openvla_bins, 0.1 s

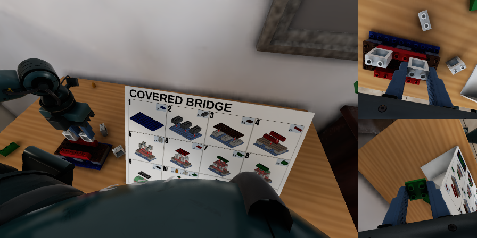R 342 -60 285, 0 63 77, -52 66 -54, 31. L -292 45 500, 0 64 77, 98 13 -12, 31. Base. Head 22 50. Camera 513, 0 -64 -77

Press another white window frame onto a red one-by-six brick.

128 128 128 128 128 128 0 128 128 128 128 128 128 0 128 128 128 128 128
